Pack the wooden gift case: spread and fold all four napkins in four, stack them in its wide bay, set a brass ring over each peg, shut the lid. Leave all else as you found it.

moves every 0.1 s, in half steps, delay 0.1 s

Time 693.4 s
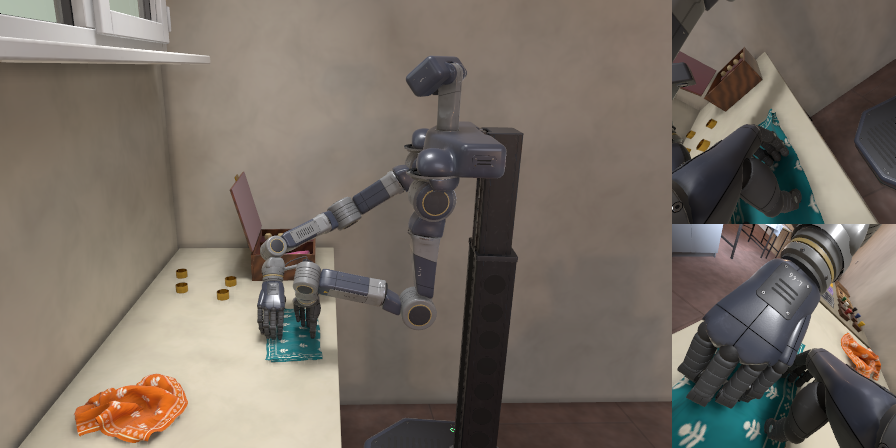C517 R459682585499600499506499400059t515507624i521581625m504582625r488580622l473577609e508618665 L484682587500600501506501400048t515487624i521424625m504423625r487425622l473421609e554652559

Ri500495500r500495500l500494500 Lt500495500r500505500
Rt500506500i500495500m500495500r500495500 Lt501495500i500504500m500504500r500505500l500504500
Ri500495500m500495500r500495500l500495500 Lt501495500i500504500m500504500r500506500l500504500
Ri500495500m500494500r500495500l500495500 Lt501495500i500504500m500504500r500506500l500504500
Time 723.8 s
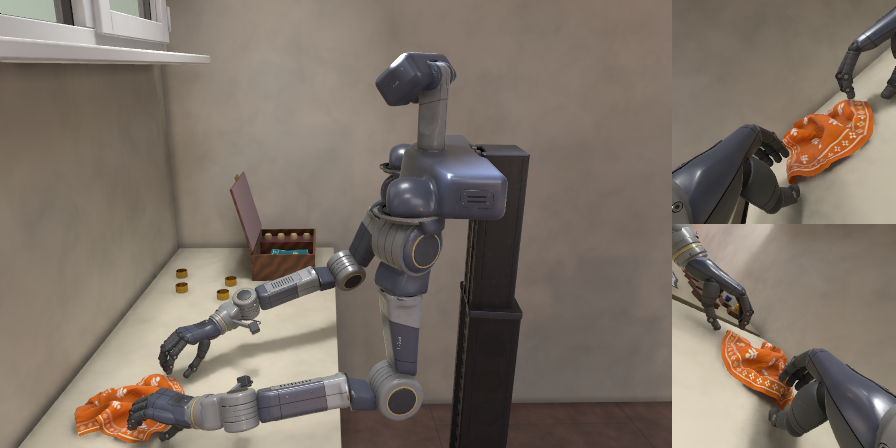C517 R404678525458581460441442444039t514520625i521574625m504574625r488575622l472577609e508641595 L406678474445581519577559475040t515481624i521426625m504426625r488425622l473424610e529652470

R489500488 L486502508
R489500488 L485500506e484498483
R488500486t501498500 L484500504
R488500486 L484500504
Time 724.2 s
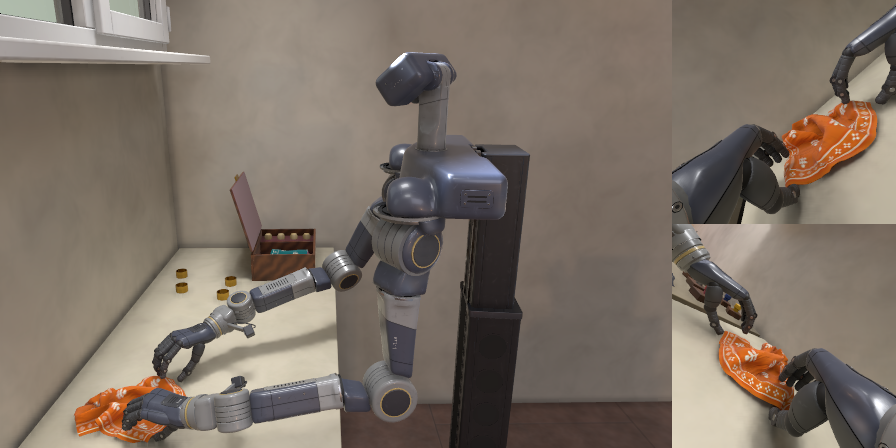C517 R401679522458581460441442444039t515521624i521574625m504574625r488575622l472577609e504639592 L403678475444581519577559474040t515481624i521426625m504426625r488425622l473424610e526652467

R489500488 L483500507
R489500488 L483498507
R489500488 L487498505
R492500489t500497500 L488498504
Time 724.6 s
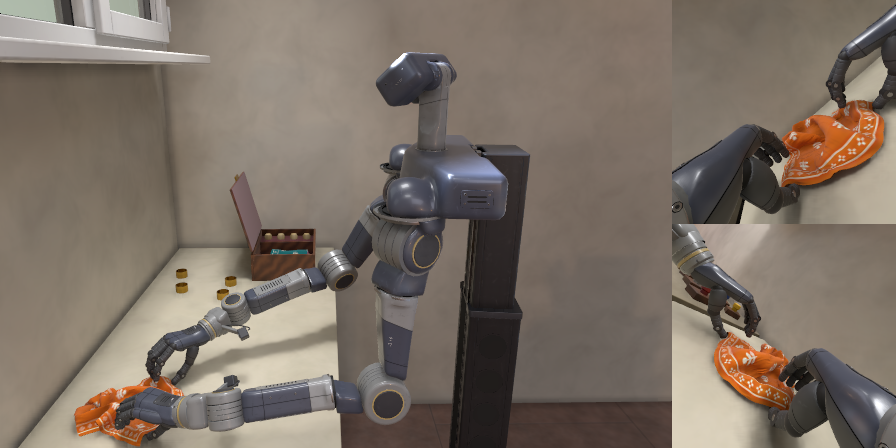C517 R398679519458581460441442444039t516520624i521574625m504574625r488575622l472577609e501638588 L399679476445581519577558474040t515480624i521426625m504426625r488425622l473424610e523651465

R495500491 L490500503
R497500495 L495500503
Rt499497501
hold
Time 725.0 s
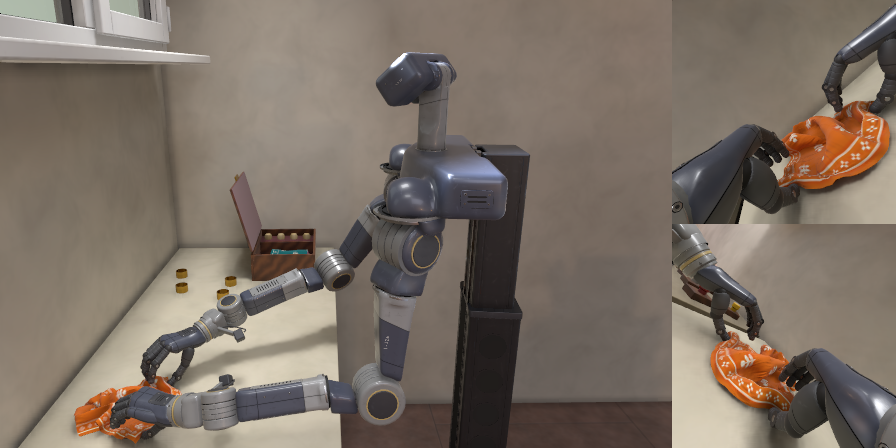C517 R397679517458581460441442444040t515519624i521574625m504574625r488575622l472577609e500637587 L397679477445581519577559474040t515480624i521426625m504426625r488425622l473424610e521651465

hold
hold
R503502501500502500500
R504502503502504499500 L500498500499500498500
R504502503502504499500
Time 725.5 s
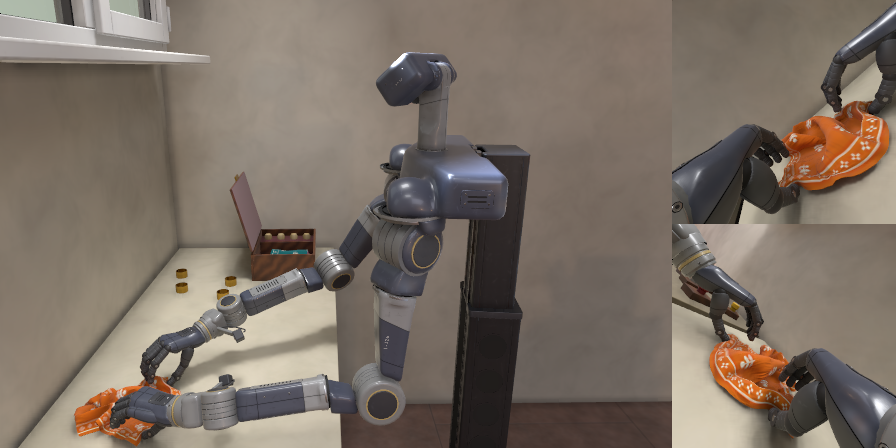C517 R397679517458582461440442445039t515520625i521574625m504574625r488575622l472577609e500637587 L397679477445582518577558474039t515480624i521426625m504426625r488425622l473424610e521651465

R502500504502504499500 L501498502499498498500t500502501
R502500504504506498500 L503498501498498496500t500501500
R504500503503506496500t499496500 L503498501498498496500
R504500503503506496500t499495500e486484521 L502500499498500496500
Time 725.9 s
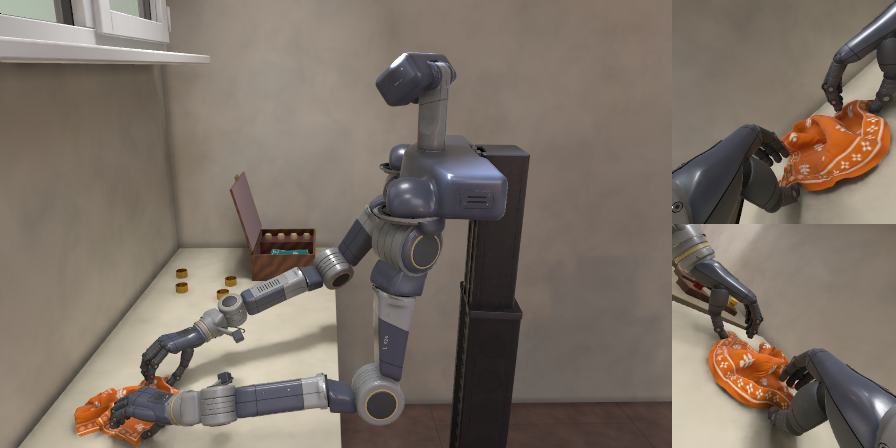C517 R396679517458583464437444446038t515521625i521574625m504574625r488575622l472577609e499636589 L397679476447583517579556475040t515481624i521426625m504426625r488425622l473424610e521651465

R502498504503506496500 L503500501500500496500
R503498505503506496500t499494500 L503498501499498494500
R505500504504506495500e477474521
R504498503503506496500 L500498500498498496500
